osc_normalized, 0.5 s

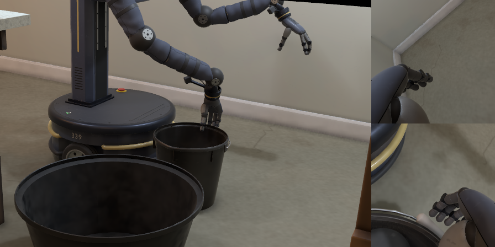R 427 -9 243, 0 -38 -93, -22 90 -37, 52, tips 14 14 124, 21 80 125, 4 80 126, -12 81 122, -28 83 109. L 635 408 513, 0 0 -100, -100 0 0, 96, tips 15 12 123, 21 -106 124, 4 -106 125, -13 -107 122, -28 -104 102. Camera 1278 -1957 1007, -41 85 -33, 89 45 5

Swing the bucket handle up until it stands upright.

[0.000, -0.069, -0.081, 0.000, 0.000, 0.000, -0.09, 0.000, 0.000, 0.000, 0.000, 0.000, 0.000, 0.000, 0.000, 0.000, 0.000, 0.000, 0.000, 0.000, 0.000, 0.000, 0.000, 0.000, 0.000, 0.000, 0.000, 0.000, -1.00, 0.000, 0.000, 0.000, 0.000, 0.000, 0.000, 0.000, 0.000, 0.000, 0.000, 0.000, 0.000, 0.000, 0.000, 0.000]
